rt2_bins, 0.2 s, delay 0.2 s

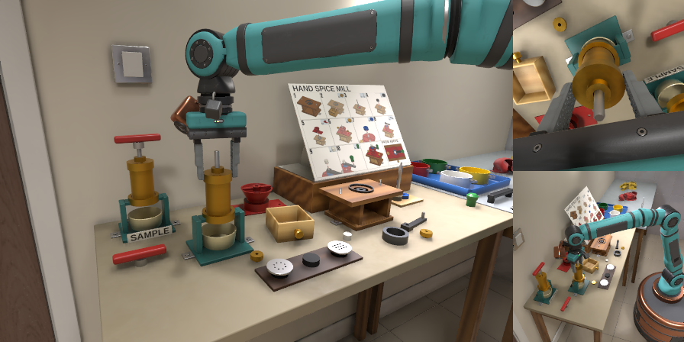R 440 654 175, 0 0 -100, -21 98 0, 59. Camera -158 638 344, 96 -10 -27, -10 -99 1

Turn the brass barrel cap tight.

0 128 128 128 128 129 44 142
